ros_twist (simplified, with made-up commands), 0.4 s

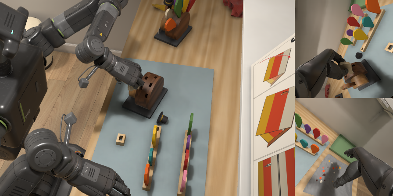R 464 -302 292, 0 0 -100, 100 0 0, 96, tips 15 -12 123, 21 106 124, 4 106 125, -13 107 122, -28 104 102. L 442 128 207, 13 43 -89, -95 30 0, 6, tips 15 -36 124, 20 -56 126, 5 -57 125, -10 -40 66, -21 -39 59. Base. Camera 634 -600 1073, -12 61 -78, 98 19 0

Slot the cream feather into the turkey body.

right_twist: {linear: {x: 0.000, y: 0.000, z: 0.000}, angular: {x: 0.00, y: 0.00, z: 0.00}}
right_gripper: {position: 0.096}
right_thumb: {thumb_x: 0.000, thumb_y: 0.000, thumb_z: 0.000}
right_index: {index_x: 0.000, index_y: 0.000, index_z: 0.000}
right_middle: {middle_x: 0.000, middle_y: 0.000, middle_z: 0.000}
right_ring: {ring_x: 0.000, ring_y: 0.000, ring_z: 0.000}
right_little: {little_x: 0.000, little_y: 0.000, little_z: 0.000}
left_twist: {linear: {x: 0.015, y: 0.026, z: -0.025}, angular: {x: -0.04, y: -0.12, z: 0.02}}
left_gripper: {position: 0.000}
left_thumb: {thumb_x: 0.000, thumb_y: 0.000, thumb_z: 0.000}
left_index: {index_x: 0.000, index_y: 0.000, index_z: 0.000}
left_middle: {middle_x: 0.000, middle_y: 0.000, middle_z: 0.000}
left_ring: {ring_x: 0.000, ring_y: 0.000, ring_z: 0.000}
left_little: {little_x: 0.000, little_y: 0.000, little_z: 0.000}
cmd_vel: {linear: {x: 0.000, y: 0.000}, angular: {z: 0.000}}
